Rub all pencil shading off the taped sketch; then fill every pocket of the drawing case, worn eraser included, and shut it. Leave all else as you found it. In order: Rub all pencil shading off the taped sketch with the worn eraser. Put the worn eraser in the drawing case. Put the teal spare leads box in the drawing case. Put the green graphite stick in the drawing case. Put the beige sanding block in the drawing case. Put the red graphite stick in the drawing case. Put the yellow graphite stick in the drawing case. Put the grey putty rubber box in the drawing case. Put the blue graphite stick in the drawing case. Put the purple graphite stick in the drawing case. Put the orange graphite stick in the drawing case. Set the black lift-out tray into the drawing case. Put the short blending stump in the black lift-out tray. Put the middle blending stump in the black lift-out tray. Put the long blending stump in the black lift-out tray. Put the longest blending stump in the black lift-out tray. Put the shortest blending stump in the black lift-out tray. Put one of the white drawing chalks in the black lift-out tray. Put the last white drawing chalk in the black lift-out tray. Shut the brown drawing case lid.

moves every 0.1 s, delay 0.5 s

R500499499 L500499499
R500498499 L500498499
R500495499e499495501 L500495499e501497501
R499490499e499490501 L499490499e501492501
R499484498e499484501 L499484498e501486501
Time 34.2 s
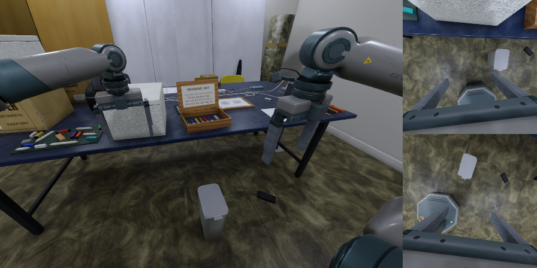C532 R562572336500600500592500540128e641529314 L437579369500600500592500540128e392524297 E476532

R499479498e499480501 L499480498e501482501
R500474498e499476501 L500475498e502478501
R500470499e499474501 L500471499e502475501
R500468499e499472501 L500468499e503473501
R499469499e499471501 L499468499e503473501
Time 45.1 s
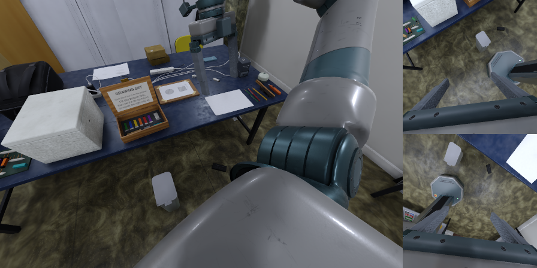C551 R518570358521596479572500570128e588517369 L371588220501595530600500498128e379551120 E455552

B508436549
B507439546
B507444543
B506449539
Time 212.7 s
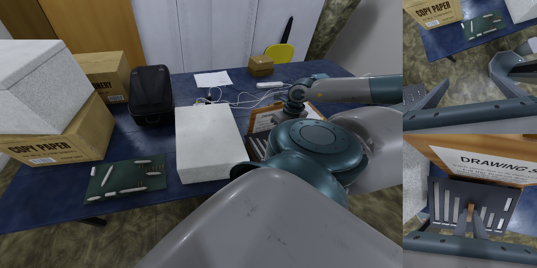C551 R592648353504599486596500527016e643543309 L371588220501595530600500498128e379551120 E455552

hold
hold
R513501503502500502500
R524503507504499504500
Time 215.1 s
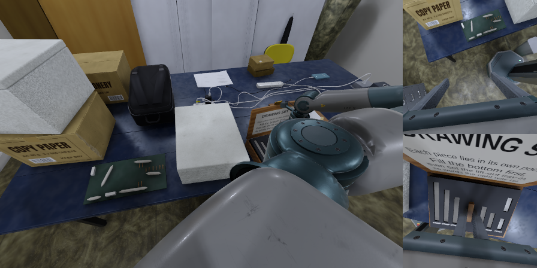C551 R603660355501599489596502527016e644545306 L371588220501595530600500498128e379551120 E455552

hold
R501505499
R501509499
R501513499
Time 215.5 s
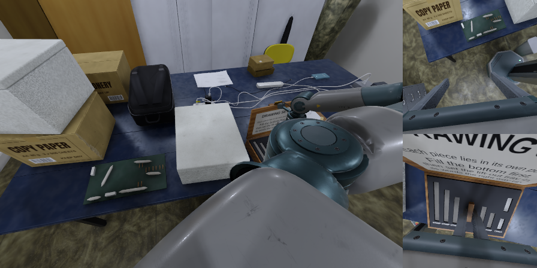C551 R603661356503599487596500527016e643545310 L371588220501595530600500498128e379551120 E455552

R501512499e498507506
R501508499
hold
R501501499
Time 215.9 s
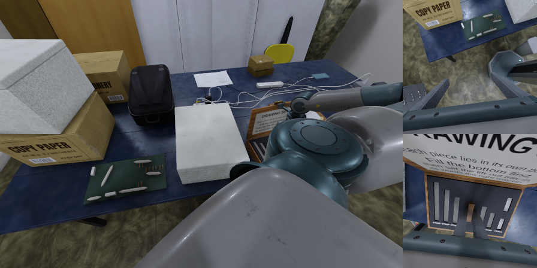C551 R603662356503599487596500527016e643546310 L371588220501595530600500498128e379551120 E455552

hold
hold
R501500499500499500512
hold
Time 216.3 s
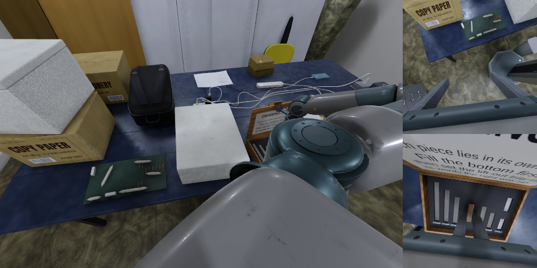C551 R603666355504599487596500527016e643547312 L371588220501595530600500498128e379551120 E455552

hold
R500499500500500500500
R500492500
R500479500
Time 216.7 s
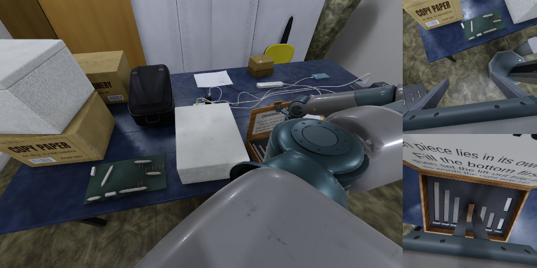C551 R603666356503599487596500527016e643548312 L371588220501595530600500498128e379551120 E455552

R495465500e504489486
R486454502e503490488
R472448503e501492495
R458446504e498494506
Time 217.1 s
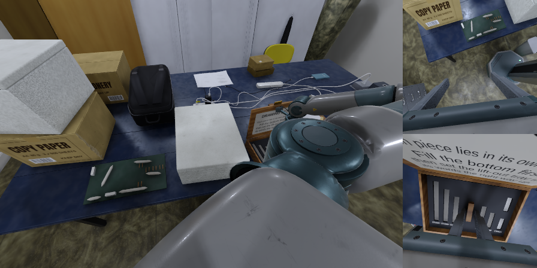C551 R603667355504599487596500528028e643547312 L371588220501595530600500498128e379551120 E455552

R447446503499500500493e493498520
R440449502e490501530
R436452501e487504538
R434455500e483508545
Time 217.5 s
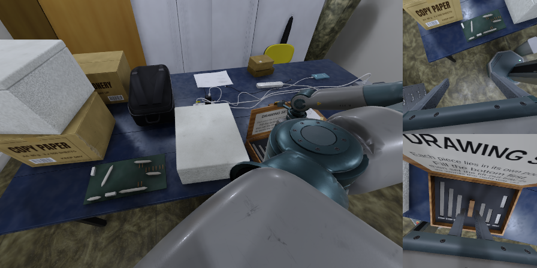C551 R601657356504599487596500528028e644545308 L371588220501595530600500498128e379551120 E455552

R432458498e477510552 Le499502500
R430460497e470513559
R429463495
R428465494
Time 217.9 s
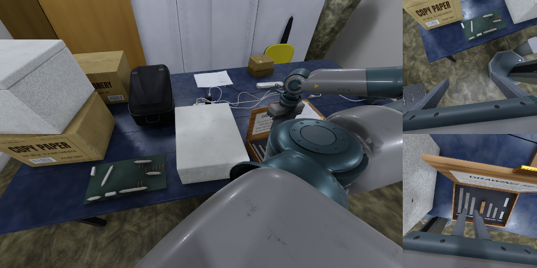C551 R585638358504599487596500528021e642543313 L371588220501595530600500498128e379551120 E455552

R426468492500503501500
R425471491500508501500
R424475489501515501500
R424480487501523501500
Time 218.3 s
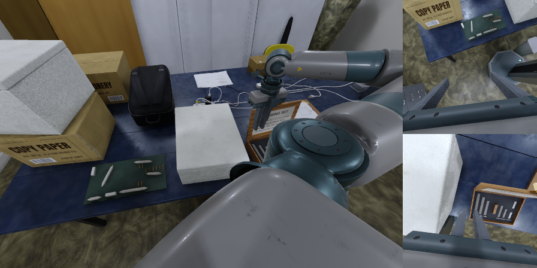C551 R561623357504599487596500528021e635547331 L371588220501595530600500498128e379551120 E455552

R423485485502529500500
R422491484502532500500e419502546 Le500501500
R422498482502535500500
R424505480503537500500
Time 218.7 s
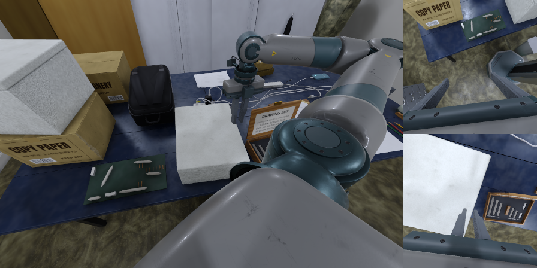C551 R535611355503599487597500524021e617550354 L371588220501595530600500498128e379551119 E455552

R427514478503538500500
R429523477503539500500
R434532476502540500500e419515510
R439540475502540500500e424519504
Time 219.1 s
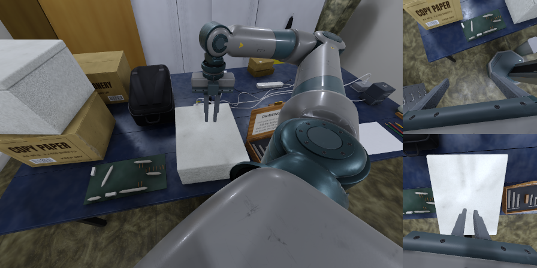C551 R507605351500599489600499493021e590553374 L371588220501595530600500498128e379551119 E455552

R445548475502539499500
R451555476502538499500
R457561477502538499500
R463565478502537499500
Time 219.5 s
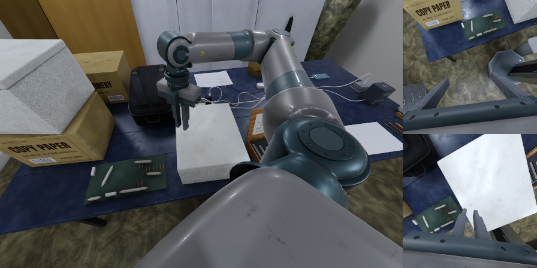C551 R481609344497600494586499449021e559554384 L371588220501595530600500498128e379551119 E455552

R470567480501534499500
R477566482501530499500
R484559486500523499500
R491547491500513500500
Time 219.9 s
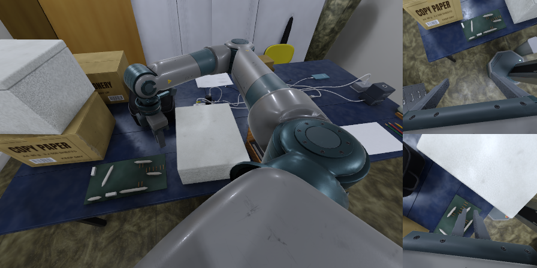C551 R460625335498600498553499415021e532563385 L371589219501595530600500498128e380551119 E455552

R497532496
R500516499e499506498
Re499501500
hold
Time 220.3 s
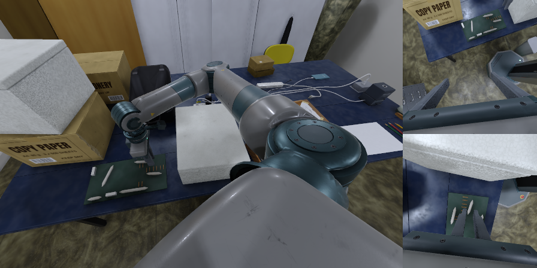C551 R448648328500600500513500401021e516579379 L372589219501595530600500498128e380551119 E455552

hold
hold
hold
hold
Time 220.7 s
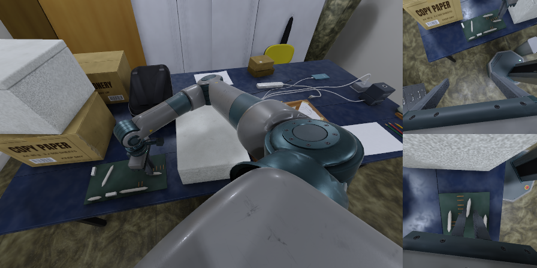C551 R445662325500600500502500400021e513588376 L372589220501595530600500498128e380551119 E455552

hold
hold
R502500500
hold
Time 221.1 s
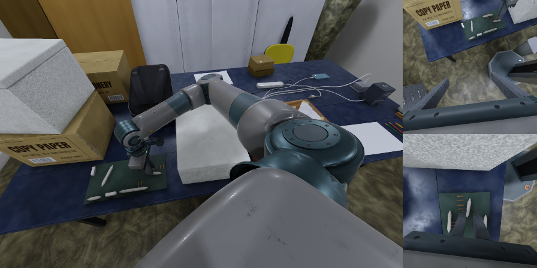C551 R445661325500600500502500400021e513587376 L372588220501595530600500498128e380551119 E455552

hold
R502499500
hold
hold
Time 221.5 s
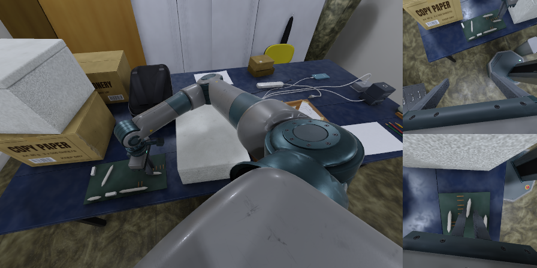C551 R445661326500600500502500400021e513587376 L372588220501595530600500498128e380551119 E455552

hold
hold
hold
R500509502501501500500
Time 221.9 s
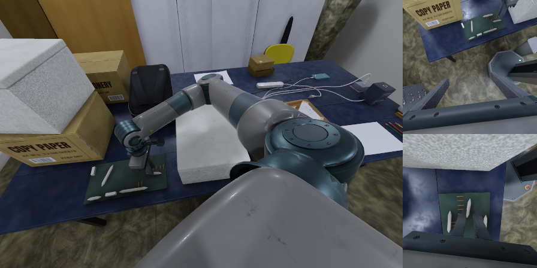C551 R445661326500600500502500400021e513587376 L372588220501595530600500498128e380551119 E455552

R499519504501502500500
R500524504
R500521503
R501518501
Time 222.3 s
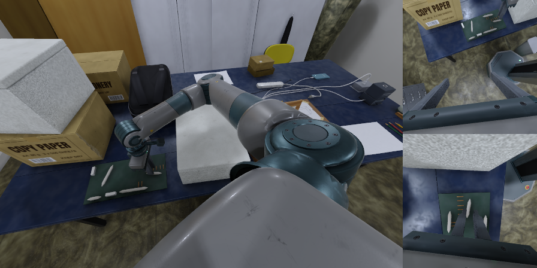C551 R445661326500600500502500400021e513587376 L372588220501595530600500498128e380551119 E455552

R501515500
R501510500
hold
R501501500
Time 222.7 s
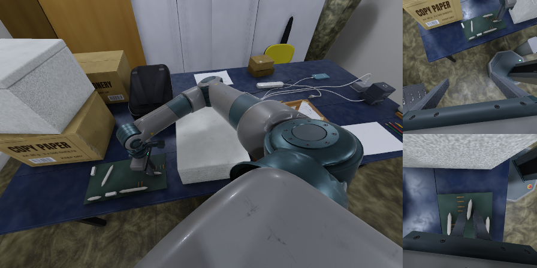C551 R445667327500600500500500400021e514590375 L372588220501595530600500498128e380551119 E455552

hold
R501500500500500500489
hold
hold
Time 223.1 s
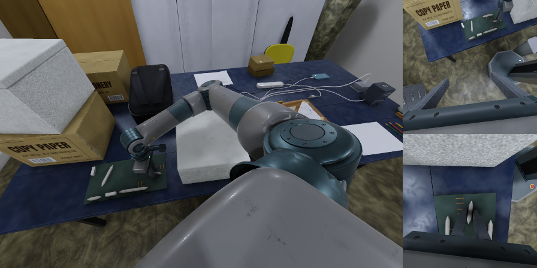C551 R445672327500600500500500400021e514593374 L372588220501595530600500498128e380551119 E455552

hold
hold
hold
R502491499
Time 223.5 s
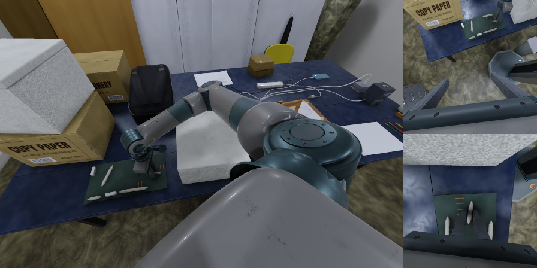C551 R445673327500600501500501400012e514593374 L372588220501595530600500498128e380551119 E455552

R502480500
R502463502499504501500
R503450504499510500500
R506438510500517500500e505467513
